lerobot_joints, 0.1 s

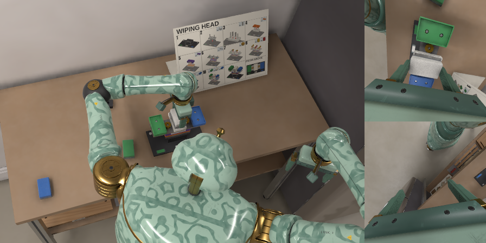R joints 20 134 7 131 164 -91 60, 300 -323 307, 0 0 -100, 0 100 0, 110. L joints 92 36 -79 111 131 -122 61, 444 137 156, 0 -1 -100, 81 58 0, 72. Torso joints 321. Base. Camera -357 3 1506, 50 7 -86, 30 -95 9
{"right_j1.pos": 19.8, "right_j2.pos": 134.3, "right_j3.pos": 6.7, "right_j4.pos": 131.3, "right_j5.pos": 163.6, "right_j6.pos": -91.3, "right_j7.pos": 60.3, "right_grip.pos": 100, "left_j1.pos": 92.1, "left_j2.pos": 36.5, "left_j3.pos": -78.7, "left_j4.pos": 110.8, "left_j5.pos": 130.6, "left_j6.pos": -122.2, "left_j7.pos": 61.4, "left_grip.pos": 65, "t1.pos": 321.1, "forward.pos": 0.0, "left.pos": 0.0, "turn_left.pos": 0.0}

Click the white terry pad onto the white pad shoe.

{"right_j1.pos": 19.8, "right_j2.pos": 134.3, "right_j3.pos": 6.7, "right_j4.pos": 131.3, "right_j5.pos": 163.6, "right_j6.pos": -91.4, "right_j7.pos": 60.3, "right_grip.pos": 100, "left_j1.pos": 91.8, "left_j2.pos": 36.6, "left_j3.pos": -78.6, "left_j4.pos": 110.5, "left_j5.pos": 130.4, "left_j6.pos": -122.2, "left_j7.pos": 60.9, "left_grip.pos": 57, "t1.pos": 321.1, "forward.pos": 0.1, "left.pos": -0.1, "turn_left.pos": 0.0}
